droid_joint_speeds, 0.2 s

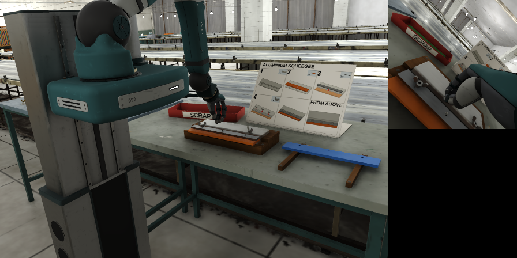R joints -95 55 118 -40 0, -3 527 96, -2 18 -98, -9 98 18, 7, tips 16 34 124, 21 56 125, 4 57 125. Torso joints 831. Base. Camera 640 -432 460, -59 74 -33, 79 61 -6

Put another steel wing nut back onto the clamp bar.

[0.16, 0.00, 0.20, -0.20, 0.00, 1.00, 0.000, 0.000, 0.000, 0.000, 0.000, 0.000, 0.000, 0.000, 0.000, 0.000, 0.000, 0.000, 0.00]
